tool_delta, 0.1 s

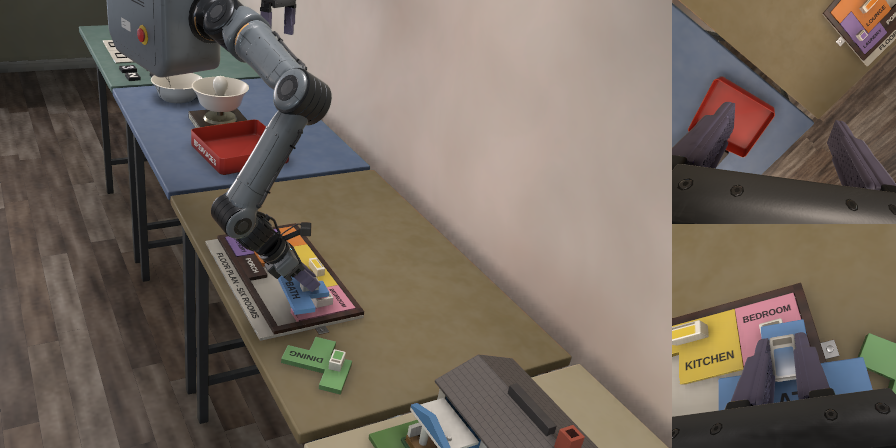R 28 986 1409, 65 73 22, 33 -1 -94, 24. L -112 588 2038, 2 100 -9, -56 -6 -83, 94. Base. Camera 1091, 4 51 86, 100 -9 0

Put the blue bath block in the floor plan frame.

R468471496507501494476 L500500500 B500500500
